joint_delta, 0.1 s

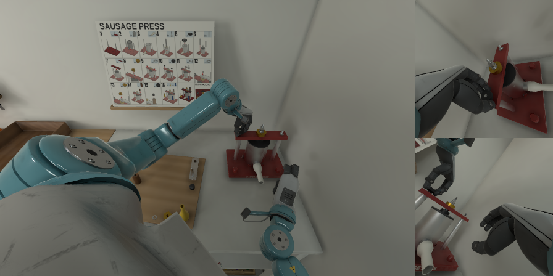R joints 24 -3 -63 81 -76 -44 98, 497 129 157, 77 34 -54, 55 6 83, 40, tips 15 19 124, 21 74 125, 4 74 125. L joints 35 39 -15 99 35 -84 19, 539 350 196, 0 0 -100, -100 -4 0, 23, tips 16 -26 125, 24 -63 126, 7 -65 126. Torso joints 424. Base. Head 47 42. Camera 90 61 627, 50 54 -67, 74 -68 0

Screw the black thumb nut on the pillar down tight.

R500500500499500500500501t500500500m500500500 L532538498403728555176483t500485496i499504498m500507497 B500500500
